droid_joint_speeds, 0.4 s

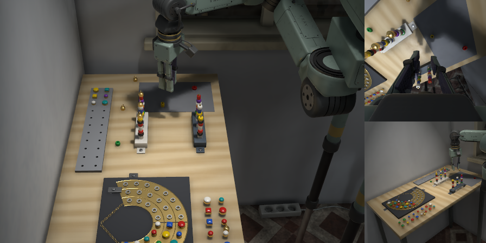R joints 81 111 -78 109 -66 94 -118, 637 -165 929, 0 0 -100, -52 -85 0, 27. Torso joints 582. Camera 652 953 1731, -4 -76 -65, -100 3 2

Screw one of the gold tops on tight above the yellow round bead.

[-0.24, -0.08, -0.18, -0.37, -0.14, 0.00, 0.54, 0.78, -0.002]
